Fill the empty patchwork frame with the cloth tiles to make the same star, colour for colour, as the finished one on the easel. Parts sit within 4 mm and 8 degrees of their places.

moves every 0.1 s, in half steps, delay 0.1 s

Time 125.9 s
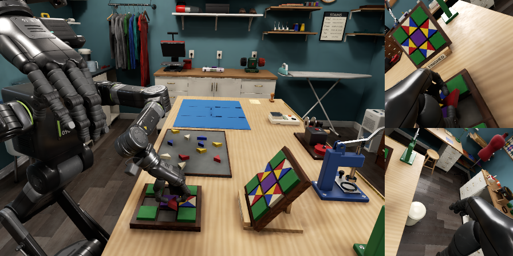C521 R456529335500600500591500458096t515488623i521606624m504606625r487607622l472604602e378532360 L487620404504600501400504502011t517473607i518437608m507457568r490459560l478460555e468561484

L496508495
hold
L502498504499500498500
hold
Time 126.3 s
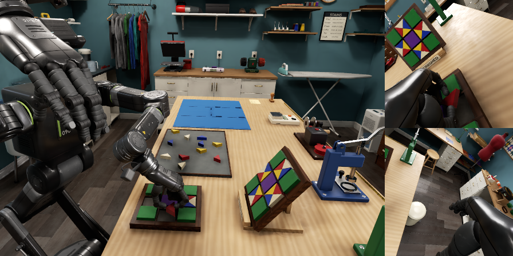C521 R456529335500600500591500458096t515488623i521606624m504606625r487607622l472604602e378533360 L486622403504600500400504505011t517473607i518437608m507457568r490459560l478460555e467566483

hold
L500494504501516502500e510508517
L501494508501528502500e520518528
L501504508501526502500e518526525
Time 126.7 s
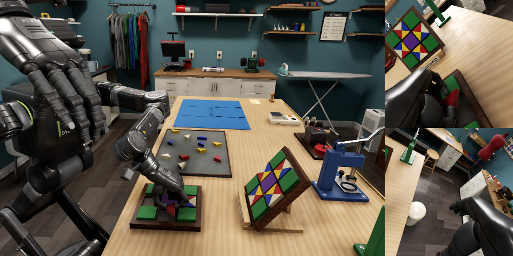C521 R456529335500600500591500458096t515488623i521606624m504606625r487607622l472604602e378532360 L487622403505600500401504511011t517473607i518437608m507457568r490459560l478460555e468566484

L501516506e508530512
L498522501e498530501
L498520501e496528502
L497516503
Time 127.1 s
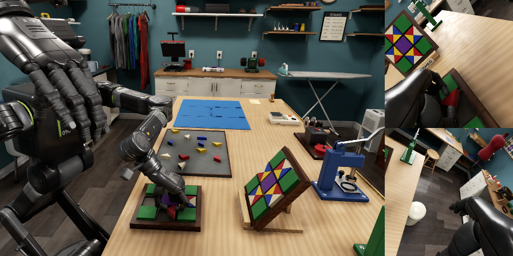C521 R456529335500600500591500458096t515488623i521606624m504606625r487607622l472604602e378533360 L487625403504600500402504519011t517473607i518437608m507457568r490459560l478460555e470571487

L500510504
L503502503
L505500502i500503499
Lt500500499i500501500
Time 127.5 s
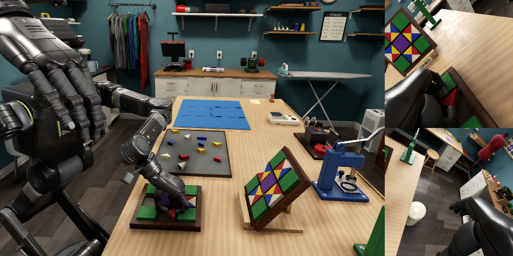C521 R456529335500600500591500458096t515488623i521606624m504606625r487607622l472604602e378533360 L487627403504600500402504519011t517473607i518437608m507457568r490459560l478460555e470574487

Lt500501500i500499500
Lt500502500i500498500
Lt500502500i500497500
Li499495500m500500503r500500502l500500502
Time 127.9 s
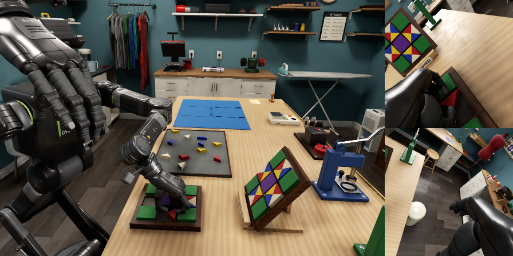C521 R456529335500600500591500458096t515488623i521606624m504606625r487607622l472604602e378532360 L488627403504600500402504519013t517474607i518436608m507457568r490459560l478460555e470574487

Lm500500504r500501503l501501503
Lm500500504
Lr500500502l500500501
Ll500500501
hold
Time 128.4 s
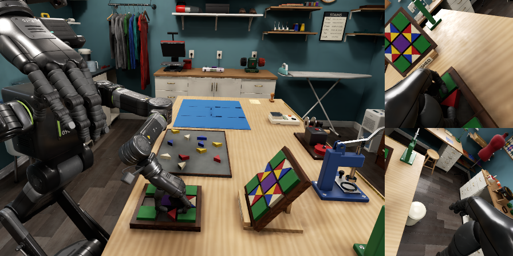C521 R456529335500600500591500458096t515488623i521606624m504606625r487607622l472604602e378532360 L488627403504600500402504519016t517475607i517431608m507457572r490460564l479460558e470574487

hold
L501482513498496501500t499505500i500495500m500500501r500500501
L504468529498492501500i499495499
L513468567500480500500r500500501l500500501
L518484602500468500500m500500501
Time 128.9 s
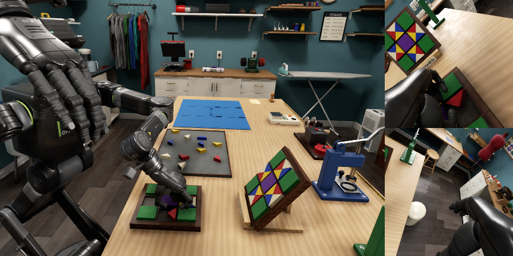C521 R456530335500600500591500458096t515488623i521606624m504606625r487607622l472604602e378532360 L488624406504600500401504515022t517479607i517427608m507457573r490459565l479461559e471573489

L526494629500460500500e539500581
L525498638500458500500e536500585
L526498640502456499500e532490584
L524498641502456499500e527466584
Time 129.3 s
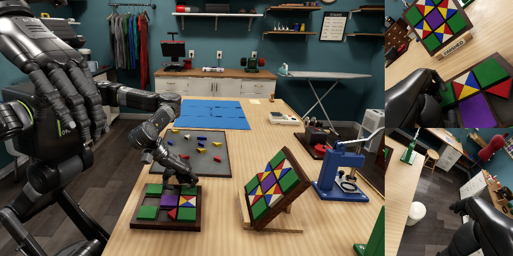C521 R456529335500600500591500458096t515488623i521606624m504606625r487607622l472604602e378532360 L493623429504600500401504490023t517480607i516426607m507457574r490459565l479461560e478572503

L526496640500454500500e522434587
L527496642500454500500e514420584
L527498642501454502500e507424587
L526500644503456501500r500500501e502448587
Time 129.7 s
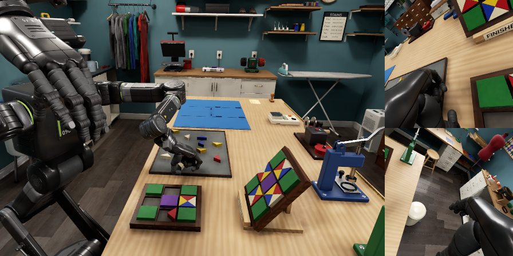C521 R456529335500600500591500458096t515488623i521606624m504606625r487607622l472604602e378533360 L498623455505600501408505462023t516480607i516426607m507457574r490459565l479461560e482563520

L525498642501456502500e497466591
L525498642500456500500e492468594
L527496642500454500500e488478594
L526498640502456499500e484492595
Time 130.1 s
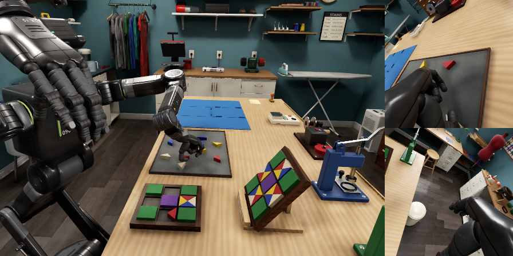C521 R456529335500600500591500458096t515488623i521606624m504606625r487607622l472604602e378533360 L503623482504600502422504437023t516480607i516426607m507457574r490459566l479461560e482554538

L526498640503456501500e480506597
L527498642500456500500e473508600
L527500642500456500500e468512598
L526498640500456500500e464508591
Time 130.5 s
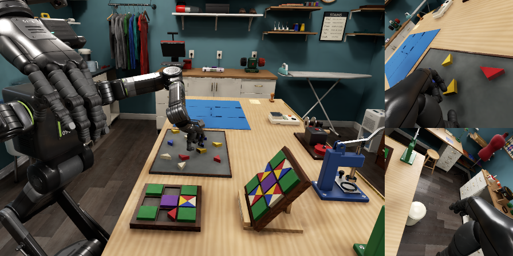C521 R456530335500600500591500458096t515488623i521606624m504606625r487607622l472604602e378533360 L508623508503600503444504417023t516480607i516426607m507457574r490459566l479461560e478554557

L524498641502456499500
L523498639502454499500
L524498634502456499500
L524500625500460500500
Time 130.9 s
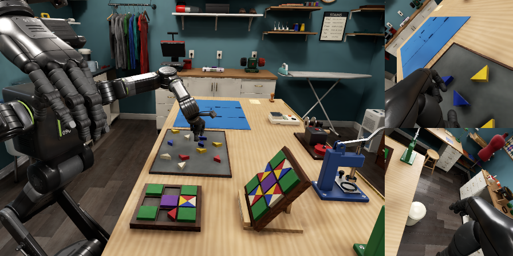C521 R456529335500600500591500458096t515488623i521606624m504606625r487607622l472604602e378533360 L512623535502600504470504405023t516480607i516426607m507457574r490459566l479461560e470556574

L518506597500470500500
L512514565502480499500
L504512529502490499500
hold
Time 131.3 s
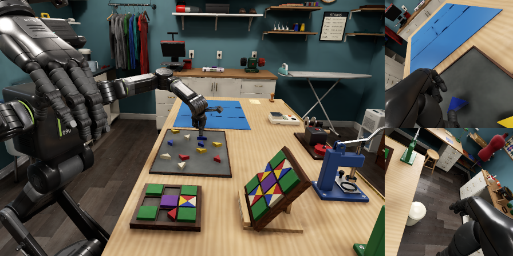C521 R456529336500600500591500458096t515488623i521606624m504606625r487607622l472604602e378533360 L516625552501600504488504401023t516480607i516426607m507457574r490459566l479461560e464560583

hold
hold
hold
hold
hold
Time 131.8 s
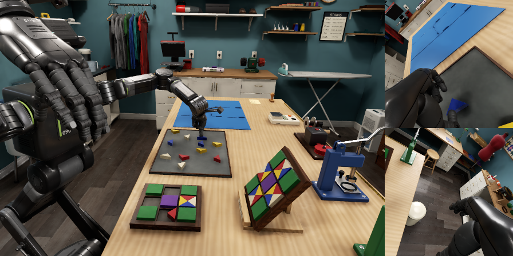C521 R456529335500600500591500458096t515488623i521606624m504606625r487607622l472604602e378533360 L516625552501600505489505401023t516480607i516426607m507457574r490459566l479461560e464560584

hold
L497496499
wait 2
L497506499e503494497
L497516499
L497522499
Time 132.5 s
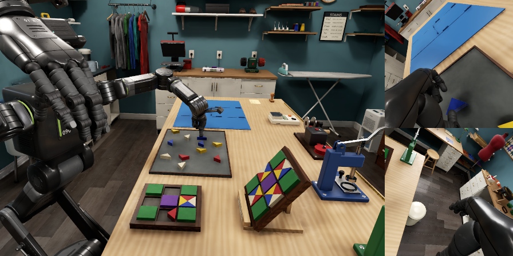C521 R456529335500600500591500458096t515488623i521606624m504606625r487607622l472604602e378533360 L516626552501600505489505401023t516480607i516426607m507457574r490459566l479461560e464560583

L497520499t500498499i500502500
L496514502t500497499m500500499r500500499l500500499
L496508502t500497500m499500500r499500500l501500500
Lt501496500i501505500
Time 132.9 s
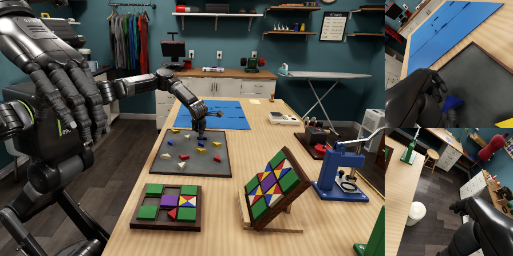C521 R456529335500600500591500458096t515488623i521606624m504606625r487607622l472604602e378533360 L516630552501600505489505401020t517478606i517428607m506457574r490459566l478461559e465560583

L498500501m500500501
Lt500497500i500505500
Lt500498500i500505500
Lt500498500i500505500
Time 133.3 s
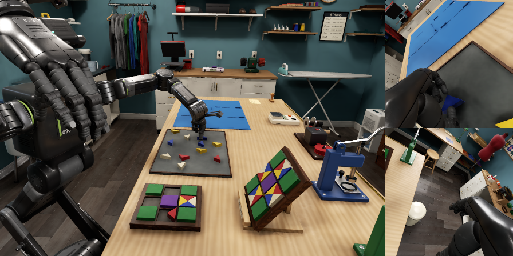C521 R456529335500600500591500458096t515488623i521606624m504606625r487607622l472604602e378533360 L515630552501600505489505401014t517474606i517433607m506457574r490459566l479461560e465560583

Lt500497500i500505500
Lt500498500i500500501
Lt500499499i500502499m500500499r500500499l500500499
Lm500500497r500500497l500500498
L498498501t501498499i501504498l500500497
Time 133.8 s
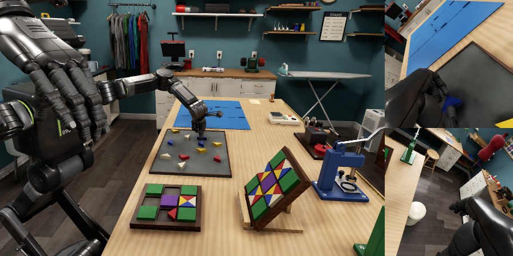C521 R456529335500600500591500458096t515488623i521606624m504606625r487607622l472604602e378533360 L515630552501600505489505401011t517473606i518436608m506457574r490460566l479461559e465560583

L498496501m500500497r500500497
L498488501m500500497r500500497l500499498
L498472496t500498499r500499498
L496452486500504500500
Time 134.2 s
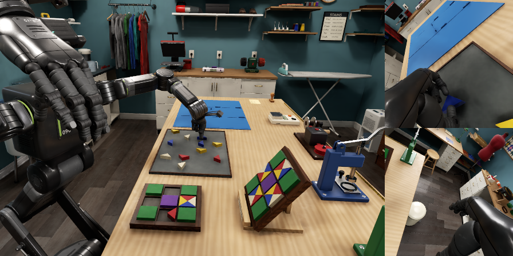C521 R456529335500600500591500458096t515488623i521606624m504606625r487607622l472604602e378533360 L515629552501600505489505401011t518472607i518436608m506457570r490460562l478460556e465560583

L487442451500514500500
L476444412500526500500e518474468
L468462381500536500500e534472445
L466478366500540500500e541476431
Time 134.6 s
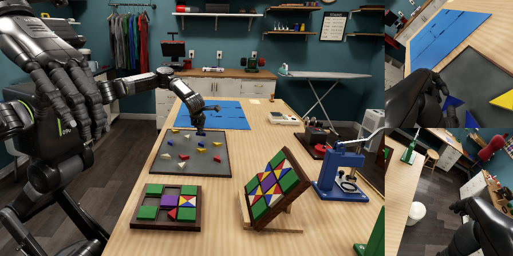C521 R456529336500600500591500458096t515488623i521606624m504606625r487607622l472604602e378533360 L513619541501600504478505402010t518472607i518436608m506457569r490459561l478460556e466557581

L463492361500540500500e544480418
L462496359500540500500e542466404
L462498359500542500500e538462395
L463496361500542500500e533474393
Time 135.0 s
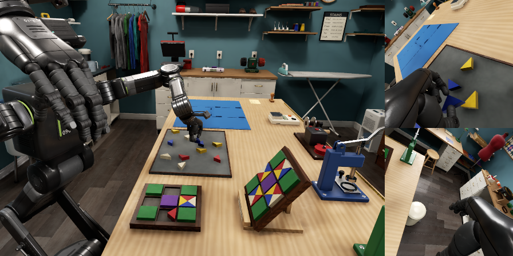C521 R456529335500600500591500458096t515488623i521606624m504606625r487607622l472604602e378533360 L507618514503600505453505412010t518472607i518436608m506457569r490459561l478460556e474552565

L463498361498542501500e527486395
L463500361498542501500e521492387
L465498360498542501500e514492386
L463500361498540501500e509500388
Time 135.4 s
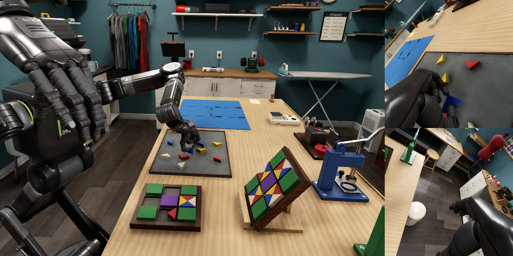C521 R456529335500600500591500458096t515488623i521606624m504606625r487607622l472604602e378532360 L500618488504600504431505428010t518472607i518436608m506457569r490459561l478460556e480548545

L463498361498540501500e501500392
L464498363500540500500e494500391
L466496362500542500500e488498391
L464498363498542501500e479502395
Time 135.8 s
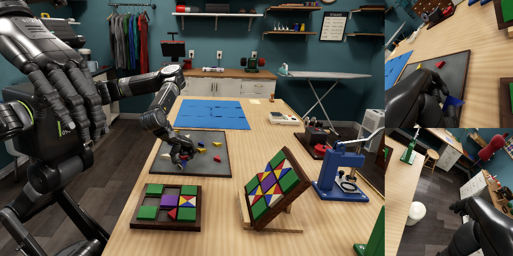C521 R456529335500600500591500458096t515488623i521606624m504606625r487607622l472604602e378533360 L494618461504600503414505449010t518472607i518436608m506457569r490459561l478460556e480548523

L464498363497542499500
L464498363497542499500
L465498364497542499500
L466498362498542501500
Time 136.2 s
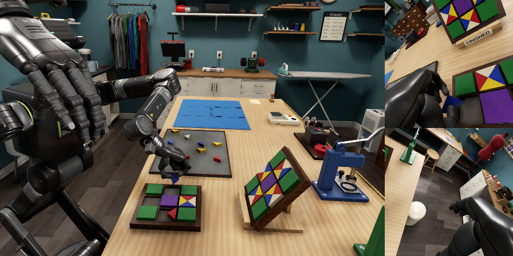C521 R456529335500600500591500458096t515488623i521606624m504606625r487607622l472604602e378533360 L487618434504600502404505474010t518472607i518436608m506457569r490459561l478460556e476549503

L466500366500540500500e464552415
L468502376499538498500e467576427
L476514408497528499500e474586444
L487524442497518499500e481568467
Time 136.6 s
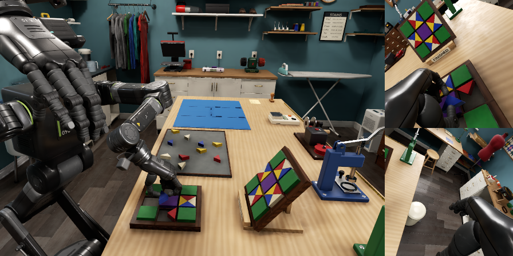C521 R456529335500600500591500458096t515488623i521606624m504606625r487607622l472604602e378532360 L480618408505600501400505500010t518472607i518436608m506457569r490459561l478460556e469557487

L496522476
hold
hold
hold
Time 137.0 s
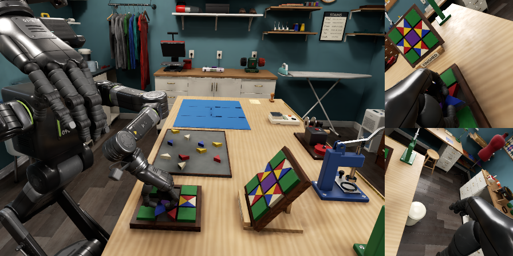C521 R456529335500600500591500458096t515488623i521606624m504606625r487607622l472604602e378532360 L479622403505600500400505505010t518472607i518436608m506457569r490459561l478460556e466566482

hold
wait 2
L501498506
hold
hold
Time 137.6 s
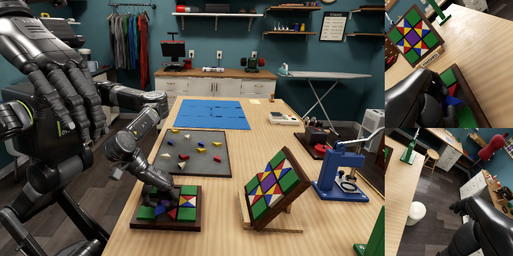C521 R456529335500600500591500458096t515488623i521606624m504606625r487607622l472604602e378532360 L479622403505600500400505505010t518472607i518436608m506457569r490459561l478460556e467566482

hold
L500504504499494503500
L499512507500490504500e497524497
L499516507500490504500e496532495
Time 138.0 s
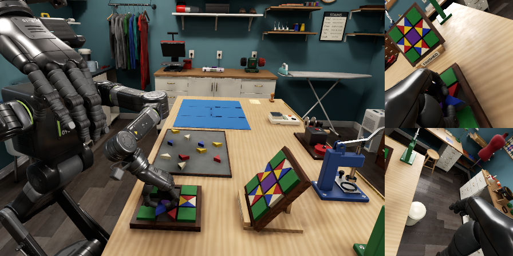C521 R456529335500600500591500458096t515488623i521606624m504606625r487607622l472604602e378532360 L480623403504600500400504503010t518472607i518436608m506457569r490459561l478460556e467566482

L500516504e497530497
L503510503
L505506502
L505502502
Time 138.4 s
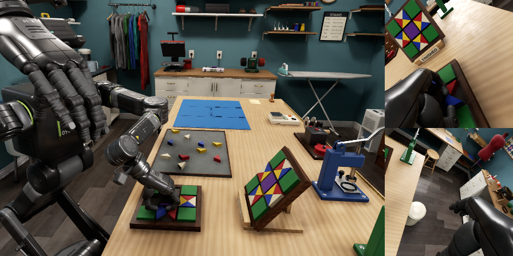C521 R456530335500600500591500458096t515488623i521606624m504606625r487607622l472604602e378533360 L480626404502600500400502500010t518472607i518436608m506457569r490459561l478460556e467571482

L503502503
L501504502
L499504503
L497502503
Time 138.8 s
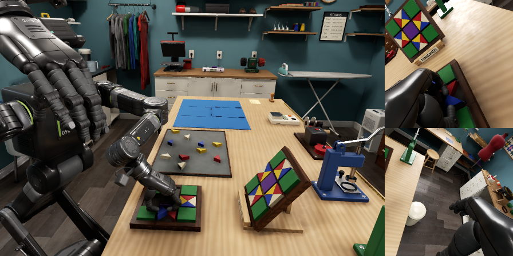C521 R456529335500600500591500458096t515488623i521606624m504606625r487607622l472604602e378532360 L481627404502600500400502500010t518472607i518436608m506457569r490459561l478460556e467572482

L495500502i500502500m500500499
Lt500499500i500501500
Lt500501500i500499500m500500501
L497496503t500502500m500500501
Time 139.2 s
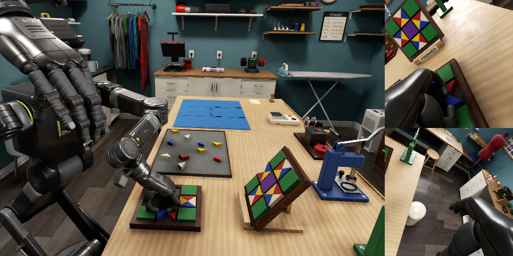C521 R456529335500600500591500458096t515488623i521606624m504606625r487607622l472604602e378532360 L480627404503600500400503500010t518472607i518436608m506457568r490459561l478460556e466572482

Lt500503500i500498500
Li500498500
Lt500501500i500498500m500500502r500500502l500500501
Lt500499500m500500503r500501503l501501503
Lm500500504r500501503
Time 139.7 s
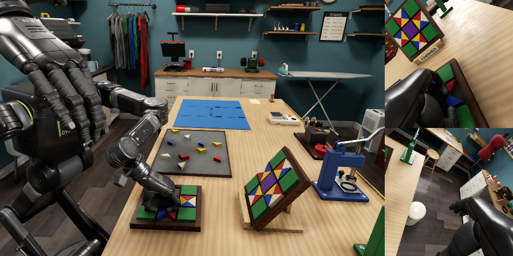C521 R456529335500600500591500458096t515488623i521606624m504606625r487607622l472604602e378532360 L480627404503600500400503500014t518475607i518433608m506457570r490459562l478460556e466572482

Lr500500502l501501502
Lr500500502
Ll500500501
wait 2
L503484512500504500500t499505500i499495499
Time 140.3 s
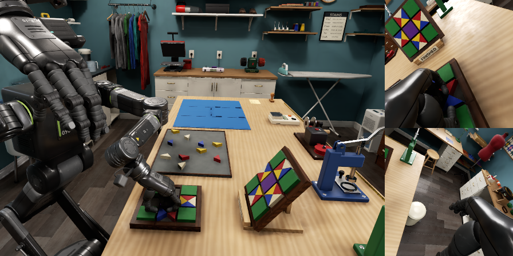C521 R456529335500600500591500458096t515488623i521606624m504606625r487607622l472604602e378532360 L480627404503600500400503500013t518474607i518433608m506457574r490460566l479461559e466572482

L507470525500510500500t499507501i499493500
L517470556500524500500t499506500i499494500
L525484585500538500500
L534494608500548500500e568490640
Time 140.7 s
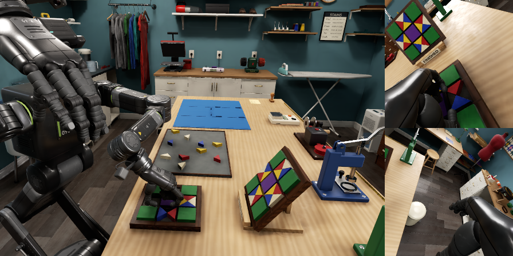C521 R456530335500600500591500458096t515488623i521606624m504606625r487607622l472604602e378532360 L481623408503600500400503507023t517480607i517427608m506457574r490460566l479461559e471570488

L535496616498554501500e559488653
L534496619500554500500e543490663
L532498619500554500500e527494666
L535496620500556500500e511494673
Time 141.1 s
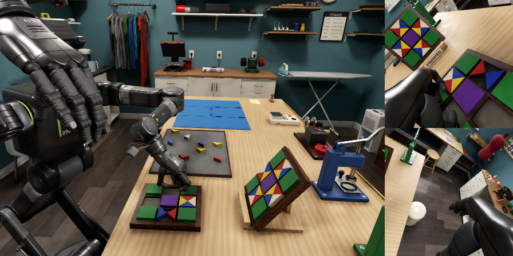C521 R456529335500600500591500458096t515488623i521606624m504606625r487607622l472604602e378533360 L488623428503600499408503539024t517480607i517426608m506457574r490460566l479461559e482568516

L535500620500556500500e495496672
L538496623500556500500e478494668
L537498624500556500500e464494657
L538498628500558500500e452492645
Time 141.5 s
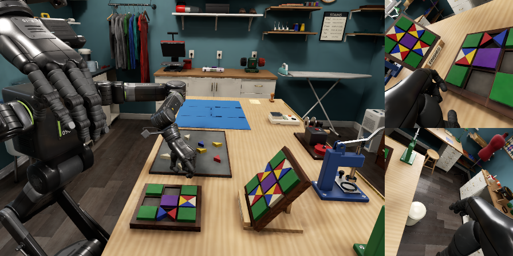C521 R456529335500600500591500458096t515488623i521606624m504606625r487607622l472604602e378533360 L494623451503600498428503569024t517480607i517426608m506457574r490460566l479461559e482567548

L537500626500558500500
L538498623498558501500
L536498618498556501500
L535498616500556500500
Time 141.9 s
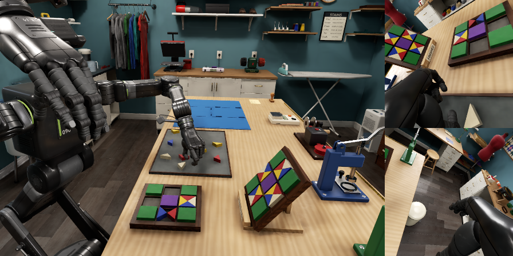C521 R456529335500600500591500458096t515488623i521606624m504606625r487607622l472604602e378533359 L501623474501600497458503591024t517480607i517426608m506457574r490460566l479461559e472566574

L535498616500556500500
L536498618500556500500
L535498620500558500500
L528502601499550498500
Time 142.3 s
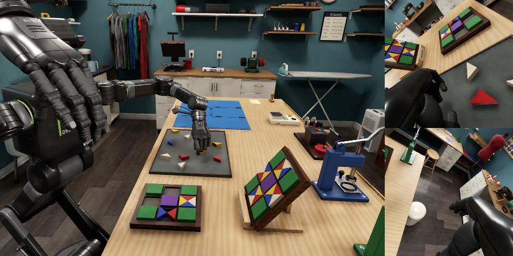C521 R456529335500600500591500458096t515488623i521606624m504606625r487607622l472604602e378533359 L509623497500600496493504600024t517480607i517426608m506457574r490460566l479461559e464569585

L520510572497538499500
L510514542500522500500
hold
hold
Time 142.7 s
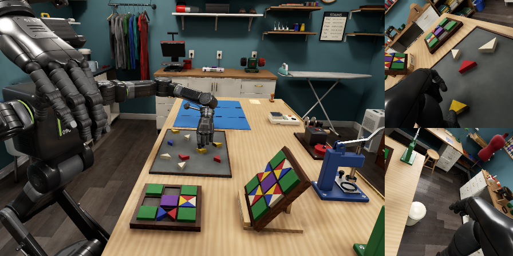C521 R456529335500600500591500458096t515488623i521606624m504606625r487607622l472604602e378533359 L513625512499600495519505598024t517480607i517426608m506457574r490460566l479461559e462571586

hold
hold
L498498501
hold
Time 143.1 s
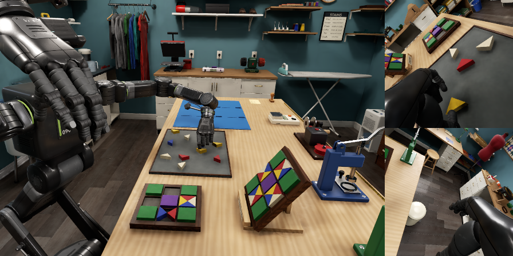C521 R456529335500600500591500458096t515488623i521606624m504606625r487607622l472604602e378533359 L513625513499600496519504598024t517480607i517426608m506457574r490460566l479461559e462571586

hold
L497498499
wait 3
L497506499
L499514498e505498496
L499520498
L499518498t500498500i500502500
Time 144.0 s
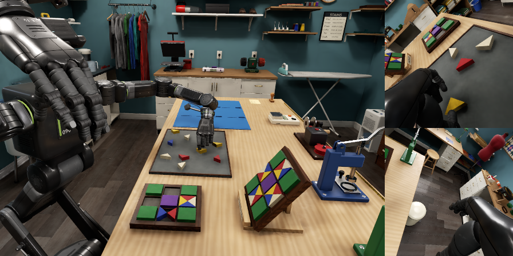C521 R456529335500600500591500458096t515488623i521606624m504606625r487607622l472604602e378533359 L513626512499600496520504598024t517480607i517426608m506457574r490460566l479461559e463571586

L497514499t500497499i500503499r500500499l500500499
L498510501i500502500r500500501l501500500
Lt501496500i501505500r500500501
Ll500500501
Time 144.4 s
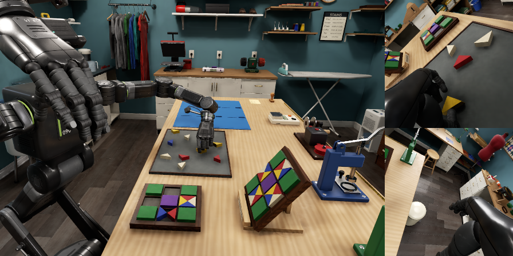C521 R456529335500600500591500458096t515488623i521606624m504606625r487607622l472604602e378533360 L513630512499600496519504598020t517478606i517428607m506457574r490460566l479461559e463571585

Lt500497500i500505500
Lt500498500i500505500r500500499
Lt500498500i500505500
Lt501497500i501505500
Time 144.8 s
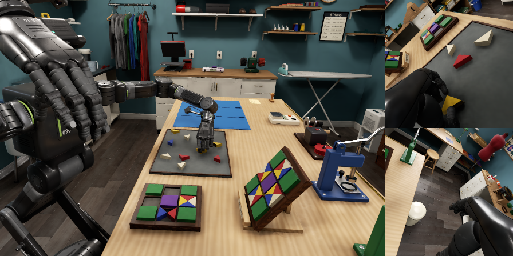C521 R456529335500600500591500458096t515488623i521606624m504606625r487607622l472604602e378533360 L513630512499600496519504598014t517474606i517434608m506457574r490460567l478461560e463571585

Lt501497500i501505500
Lt500500499i500502499l501500499
Lt500499498i500502498m500500498r500500498l501500498
Lm500500497r500500497l501500497
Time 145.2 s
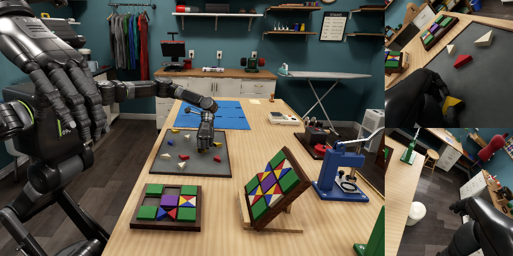C521 R456529335500600500591500458096t515488623i521606624m504606625r487607622l472604602e378533360 L513630512499600496519504598011t518474607i518437608m506457574r490460566l479461560e463571585

L498496501m500500497r500500497
L497488499m500500497r500499497l500500498
L497470497
L494452487
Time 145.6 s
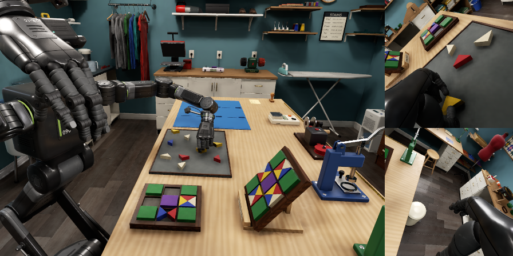C521 R456529335500600500591500458096t515488623i521606624m504606625r487607622l472604602e378533360 L513629512499600496519504598012t518473606i518436608m506457570r490460562l479461557e463571585

L484444455500498500500
L473446416t499499500m500499499l500499499
L465462384500496500500e535486456
L461478366500496500500e543486441
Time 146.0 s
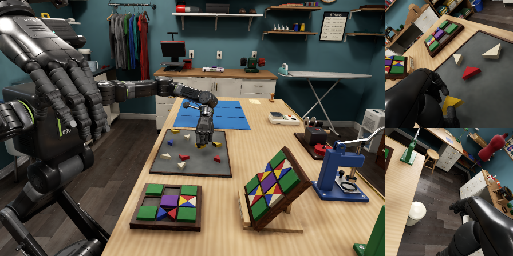C521 R456529336500600500591500458096t515488623i521606624m504606625r487607622l472604602e378533360 L511621505499600496518504598012t517473606i518436608m506456569r490459561l479460556e465569584

L459492362500494500500e545488434
L458496363499494498500e545492425
L458496363497494499500e543492417
L458496363497494499500e542490408
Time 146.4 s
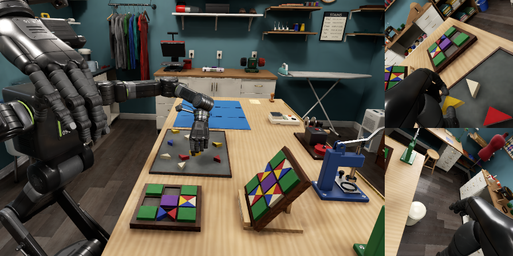C521 R456530335500600500591500458096t515488623i521606624m504606625r487607622l472604602e378533360 L504618479499600496515504599012t517473607i518437608m506456568r490459561l478460555e473567571

L458498363e540490399
L458498365500494500500
L460496364
L459500362499494498500
